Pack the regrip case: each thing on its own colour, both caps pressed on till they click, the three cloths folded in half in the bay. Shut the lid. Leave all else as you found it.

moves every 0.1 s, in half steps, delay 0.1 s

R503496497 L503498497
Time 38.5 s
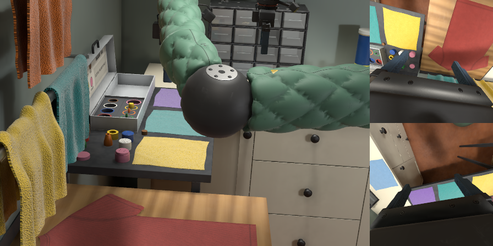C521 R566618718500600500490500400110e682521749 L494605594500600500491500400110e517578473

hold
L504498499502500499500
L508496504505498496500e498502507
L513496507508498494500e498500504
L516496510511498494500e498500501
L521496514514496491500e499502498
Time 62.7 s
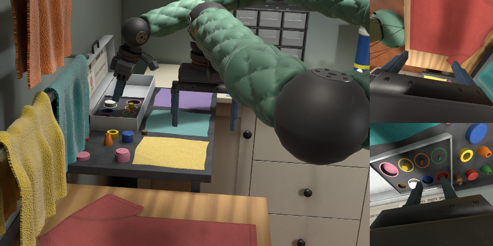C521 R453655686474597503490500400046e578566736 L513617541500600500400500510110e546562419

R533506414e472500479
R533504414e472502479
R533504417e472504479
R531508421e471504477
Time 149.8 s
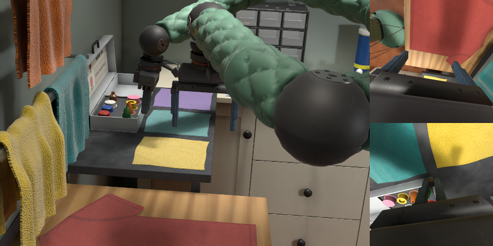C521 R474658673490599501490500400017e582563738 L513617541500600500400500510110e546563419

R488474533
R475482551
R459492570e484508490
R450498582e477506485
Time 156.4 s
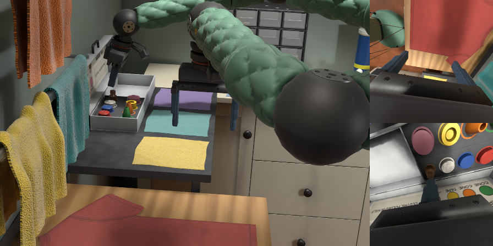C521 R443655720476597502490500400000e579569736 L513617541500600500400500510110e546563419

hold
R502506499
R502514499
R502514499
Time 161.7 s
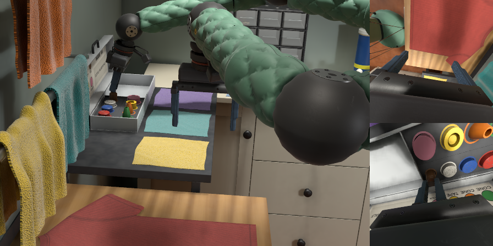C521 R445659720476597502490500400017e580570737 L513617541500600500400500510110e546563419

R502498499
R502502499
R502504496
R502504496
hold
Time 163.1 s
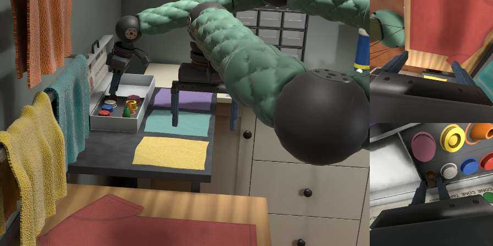C521 R445660720476597502490500400027e580570737 L513617541500600500400500510110e546563419

R513460497500498500513 L507512553500500500460
R529462492500492497500 L507518569500500500460e449504564
R548464486500486497500 L506518570500500500476
R560462485501482494500 L506516570
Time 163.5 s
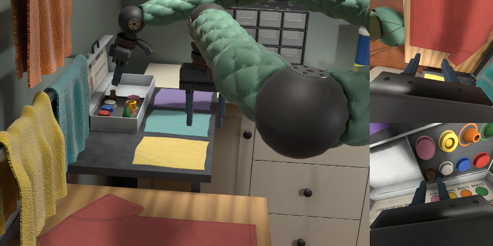C521 R448652719477597502493500400036e583567739 L514620550501600500400501510044e540563427

R563464482501480494500 L509516568
R560472472502474496500e523492512 L509514568501500502500
R557486466502468496500 L506516567
R555494463503464495500 L504516569e461508576
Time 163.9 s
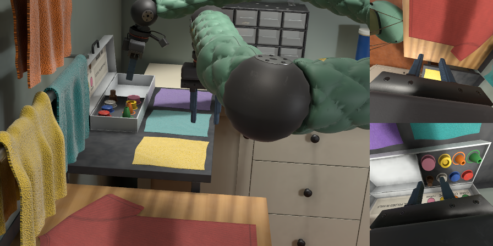C521 R461646715479598499511501401040e595564746 L515624567500600500400500509040e529565444

R557498466503464495500 L504516569e464506576
R557496466503464495500 L507516569e467508573
R559494465503464495500 L509518568
R558492463505464496500 L509514568
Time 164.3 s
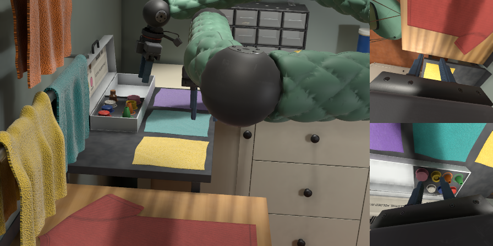C521 R473646709484599496536503407040e602564750 L516628582500600500400500510040e522565458

R558494463505464496500e509502505 L506514567
R556496465503466495500e508498504 L506516567
R556496465503466495500e508500504 L507518569
R557498466503464495500e512504506 L507518569
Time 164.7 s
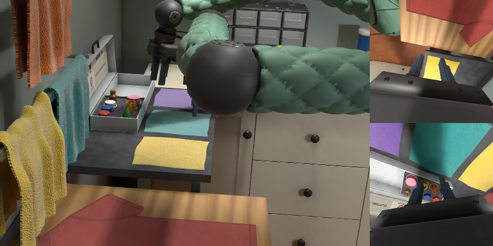C521 R483645702487599496556504418040e606564752 L516631595500600500400500509040e518566469

R559494465503464495500e508504504 L506514570
R559494465503464495500e508504504 L507516569
R556494465505464496500e508502504 L509516568
R558494463505464496500e508504504 L507516569
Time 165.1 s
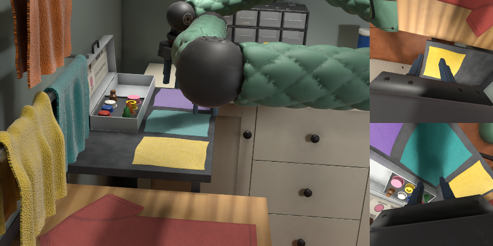C521 R495645696491600496575504434040e611564754 L517635610500600500400500509040e515569484

R557496466503464495500e508504504 L507516569
R557496466503464495500e503500500 L507516569
R556496465503466495500 L506514567
R558494463503464495500 L506516567
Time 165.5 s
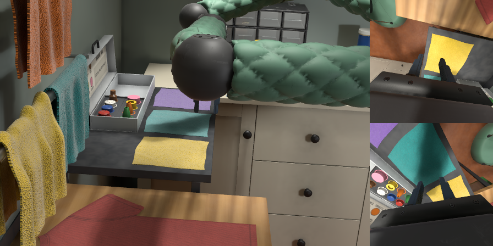C521 R507645689495600497590503457040e616564755 L518639625500600500400500509040e513571499

R557496466503464495500 L506516567
R557496466505464496500 L507516569e503516580
R554496469505468496500e504498502 L507514566
R535496479503480497500e497496500 L506506539
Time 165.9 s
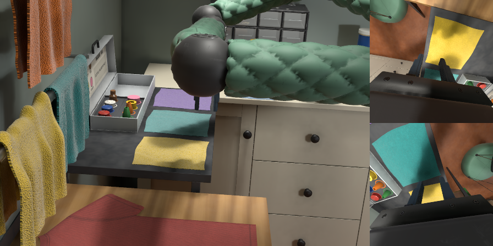C521 R518645682499600499598501482040e619565757 L519643640500600500400500510040e513574514

R514494489 L503500513
hold
hold
hold
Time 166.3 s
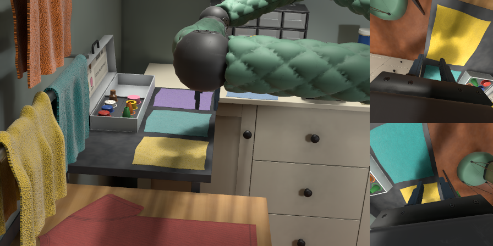C521 R523645680500600500600500490040e620564757 L519645645500600500400500509040e513574519

hold
L503496500
hold
L503496497
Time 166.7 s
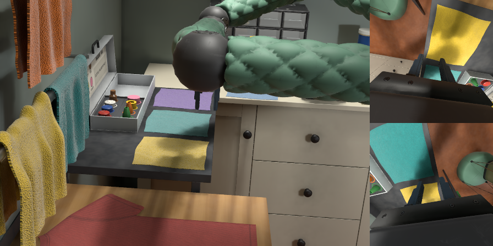C521 R523645680500600500600500490040e620564757 L519645645500600500400500510040e513574520

hold
hold
L502496499
B500499500
B501495500
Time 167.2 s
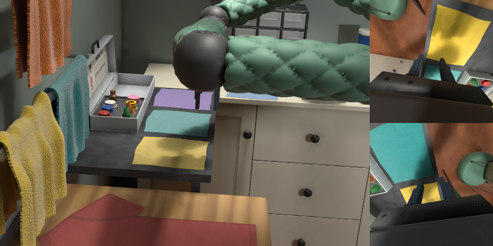C521 R522645680500600500600500490040e620564757 L519645645500600500400500510040e513574519

B503490500
B504484500
B506479500
B507474501
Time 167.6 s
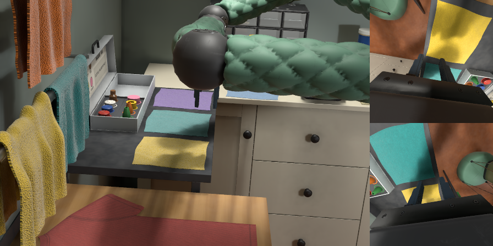C521 R522644684500600500600500490040e619564761 L519644649500600500400500510040e513574524

B508469501
B509465501
B510462500
B511458500
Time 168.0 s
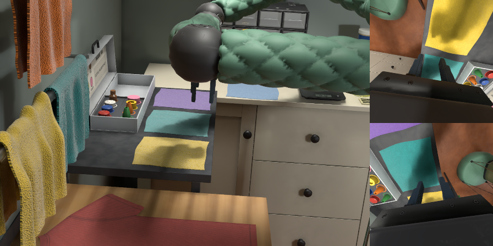C521 R519645698500600500600500490040e616564777 L516645664500600500400500509040e510574540

B512455500
B513452501
B513452501
B513451501
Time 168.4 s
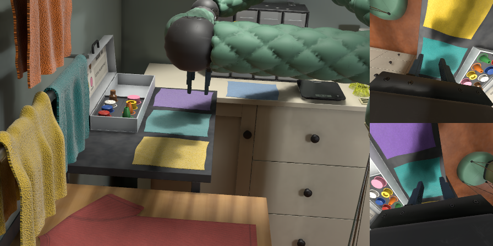C521 R516645718500600500600500491040e612564797 L513645683500600500400500509040e507574560

B513450500
B513450500
B513450500
B513451501
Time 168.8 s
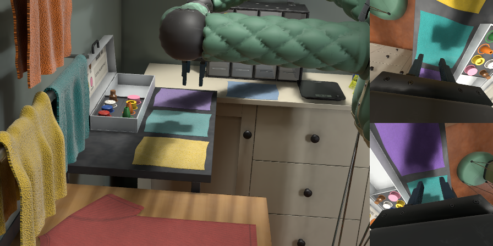C521 R512644738500600500600500491040e608564818 L509644704500600500400500509040e503574581

B512455501
B512456501
B511460500
B510464500
